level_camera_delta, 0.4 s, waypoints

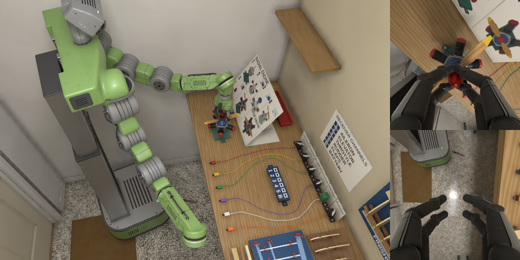R -23 1317 394, -6 97 25, 97 0 25, 30, tips 18 -23 146, 18 23 147, -18 23 147, -18 -23 147. L 132 1225 983, 0 100 0, 85 0 -52, 0, tips 20 4 145, 18 -5 145, -18 -4 145, -18 6 145. Base. Camera 2195, -1 81 59, 100 1 0

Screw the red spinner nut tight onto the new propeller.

R500500500500500500501t500499500i500501500m500500500r500500500 L501500501501602500500t499492496i500515493m500513493r500486493 B500500500
